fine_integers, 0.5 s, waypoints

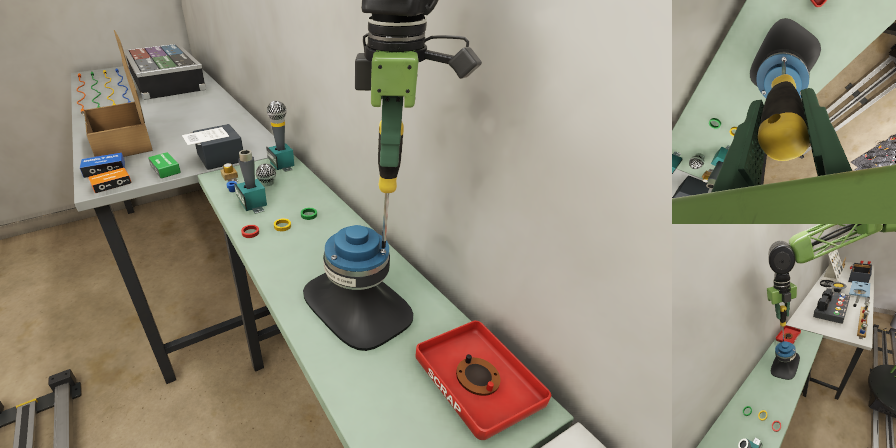R 994 -149 286, 0 0 -100, -96 -27 0, 33. Base. Camera 504 -286 530, 75 33 -57, 39 -92 -2
99389,-14872,28579,-25010,18928,-5,3255,0,0,0

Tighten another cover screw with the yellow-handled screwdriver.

99398,-14877,27745,-24929,19038,1,0,1,0,2
